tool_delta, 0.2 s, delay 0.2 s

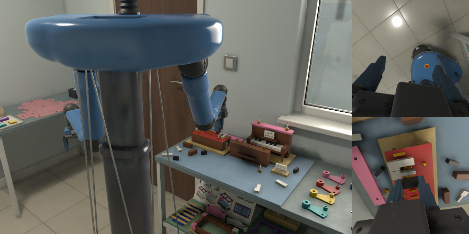R 238 702 1600, 0 100 -1, -64 -1 -77, 31. L -548 754 1468, 0 100 0, 99 0 13, 94. Base. Camera 1563, 0 37 93, 100 1 0

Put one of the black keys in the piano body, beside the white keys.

R499498507500500500493 L500500500 B500500500
